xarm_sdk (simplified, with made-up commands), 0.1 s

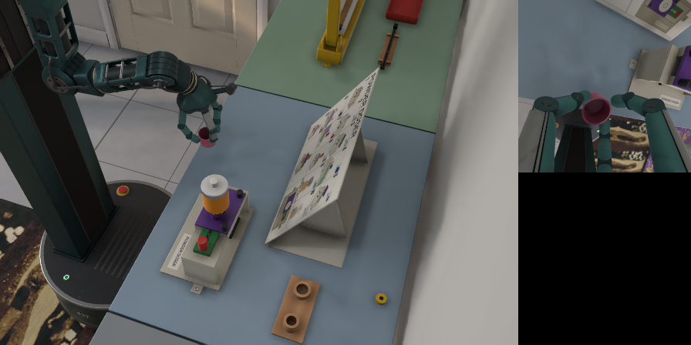R 382 55 123, 29 -15 -95, -19 -98 10, 40, tips 0 -32 152, 17 10 149, -28 16 153. Base. Camera 828 -781 1159, -21 58 -78, 94 35 0
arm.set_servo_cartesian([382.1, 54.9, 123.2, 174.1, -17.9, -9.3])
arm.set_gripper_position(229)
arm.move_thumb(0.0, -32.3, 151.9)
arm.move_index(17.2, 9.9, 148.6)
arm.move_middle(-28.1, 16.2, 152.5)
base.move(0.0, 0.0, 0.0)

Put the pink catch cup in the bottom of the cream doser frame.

arm.set_servo_cartesian([384.4, 4.2, 109.4, 172.7, -17.6, -13.3])
arm.set_gripper_position(143)
arm.move_thumb(0.0, -23.4, 148.8)
arm.move_index(17.0, 9.9, 148.2)
arm.move_middle(-17.9, 6.1, 148.0)
base.move(0.1, 0.0, 0.0)
